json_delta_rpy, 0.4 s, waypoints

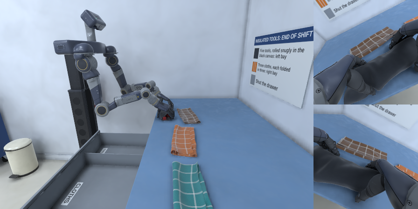R 553 -80 837, 5 26 -96, 100 0 6, 93, tips 15 -7 125, 21 101 126, 4 101 125, -13 102 122, -27 100 105. L 545 62 838, 5 -26 -96, -100 0 -5, 85, tips 14 1 126, 21 -99 126, 4 -98 126, -13 -98 122, -28 -97 106. Base. Camera 631 -1213 1282, -12 95 -30, 99 11 -4

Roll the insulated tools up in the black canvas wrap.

{"right": {"position": {"x": 0.0, "y": 0.0, "z": -0.1}, "thumb": {"thumb_x": 0.0, "thumb_y": -0.1, "thumb_z": 0.0}, "index": {"index_x": 0.0, "index_y": -0.1, "index_z": 0.0}, "middle": {"middle_x": 0.0, "middle_y": -0.2, "middle_z": 0.0}, "ring": {"ring_x": 0.1, "ring_y": -0.2, "ring_z": -0.1}, "little": {"little_x": -0.3, "little_y": 1.6, "little_z": -0.3}}, "left": {"position": {"x": 4.3, "y": 0.0, "z": 0.3}, "rotation": {"roll": 0.0, "pitch": 0.1, "yaw": 0.2}, "grip": 0.73, "thumb": {"thumb_x": 0.7, "thumb_y": -10.5, "thumb_z": 1.3}, "index": {"index_x": -0.1, "index_y": 4.5, "index_z": 1.1}, "middle": {"middle_x": 0.0, "middle_y": 1.6, "middle_z": 0.3}, "ring": {"ring_x": -0.1, "ring_y": 2.1, "ring_z": 0.2}, "little": {"little_x": -0.1, "little_y": -0.8, "little_z": 0.1}}, "base": {"forward": 0.0, "left": -0.1, "turn_left": 0.0}}
